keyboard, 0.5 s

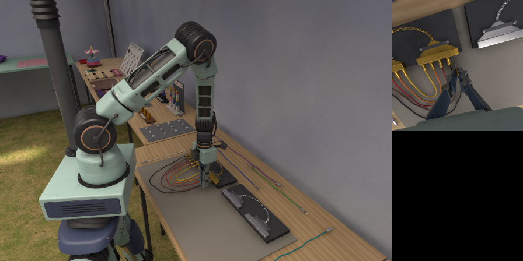R 24 743 928, -1 100 0, 46 0 -89, 8. Base. Camera 791, -1 47 88, 100 1 0

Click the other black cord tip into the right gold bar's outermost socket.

> d26 f6 w6 x8
